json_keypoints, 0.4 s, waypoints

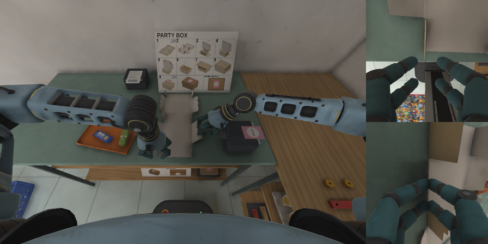R 432 -77 46, 0 59 -81, 0 81 59, 0, tips 18 -4 131, 19 7 131, -19 6 130, -19 -5 130. L 318 95 80, 0 0 -100, 0 -100 0, 26, tips 19 21 131, 19 -21 131, -19 -21 131, -19 21 131. Base. Head 0 54. Camera 126 0 537, 58 0 -81, 0 -100 0
{"right": {"points": [431.9, -147.8, 142.8, 432.2, -85.1, 40.0, 432.1, -69.0, 51.8], "thumb": [18.3, -3.9, 130.7], "index": [18.6, 6.8, 130.7], "middle": [-18.6, 6.0, 130.3], "ring": [-18.6, -4.8, 130.2]}, "left": {"points": [317.3, 95.1, 199.9, 317.6, 72.3, 79.9, 317.5, 118.1, 79.9], "thumb": [18.6, 21.2, 131.2], "index": [18.6, -20.8, 131.0], "middle": [-18.6, -20.9, 131.1], "ring": [-18.6, 20.7, 131.2]}, "base": [0.0, 0.0, 0.000], "head": [0.001, 0.949]}

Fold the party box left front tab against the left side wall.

{"right": {"points": [432.1, -148.0, 141.7, 432.2, -85.2, 38.9, 432.1, -69.1, 50.7], "thumb": [18.3, 13.3, 121.4], "index": [18.6, -20.3, 113.4], "middle": [-18.6, -18.9, 114.1], "ring": [-18.6, 18.4, 115.2]}, "left": {"points": [317.7, 94.7, 198.6, 317.6, 72.0, 78.6, 317.5, 117.8, 78.7], "thumb": [18.6, 20.4, 131.2], "index": [18.6, -21.2, 131.1], "middle": [-18.6, -21.1, 131.4], "ring": [-18.6, 21.1, 131.3]}, "base": [-0.3, 0.1, 0.000], "head": [0.002, 0.948]}
